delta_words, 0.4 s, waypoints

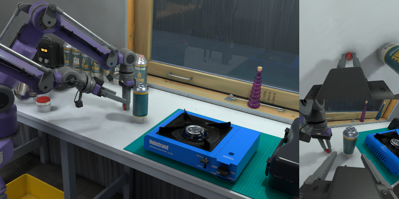R -109 568 1318, 73 50 46, 53 0 -85, 80. L -84 686 1486, 0 100 0, 53 0 -85, 20. Camera 1503, 1 40 92, 100 -4 0

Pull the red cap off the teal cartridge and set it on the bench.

R right 0 L up 1 open 26
